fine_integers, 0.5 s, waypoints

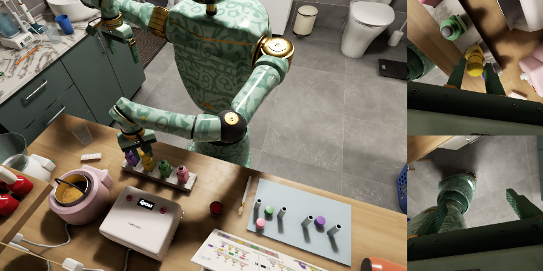R 289 -281 284, 0 0 -100, 0 -100 0, 110. L 534 -15 117, 0 1 -100, 81 -58 0, 35. Base. Camera 792 431 805, -50 -36 -79, -54 84 -4
28879,-28133,28429,31416,4,-19,11000,53412,-1535,11703,-27936,-14306,-88,3464,0,0,0

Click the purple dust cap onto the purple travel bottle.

28874,-28113,28423,31414,4,-15,11000,53420,-1502,12894,-27945,-14300,-100,3704,25,-16,-2
